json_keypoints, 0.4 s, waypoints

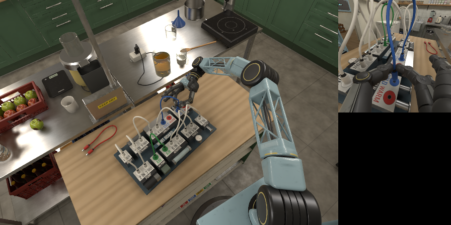R 746 -28 117, -47 84 -27, 87 49 2, 3, tips 0 -15 175, 30 95 176, 0 11 177, -30 96 176. Base. Camera 121 306 1087, 51 -22 -83, -48 -87 -7
{"arm": {"points": [802.2, -128.3, 149.5, 736.2, -33.1, 116.3, 756.0, -21.9, 116.8], "thumb": [0.0, -14.6, 175.0], "index": [30.3, 94.7, 175.9], "middle": [0.0, 11.4, 177.3], "ring": [-30.3, 95.9, 175.8]}, "base": [0.0, 0.0, 0.000]}

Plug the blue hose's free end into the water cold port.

{"arm": {"points": [801.9, -127.6, 140.7, 736.7, -31.9, 107.6, 754.9, -21.6, 108.0], "thumb": [0.0, 16.2, 157.2], "index": [30.3, 94.3, 175.8], "middle": [0.0, -34.6, 146.4], "ring": [-30.3, 94.9, 176.2]}, "base": [-0.1, 0.0, 0.001]}
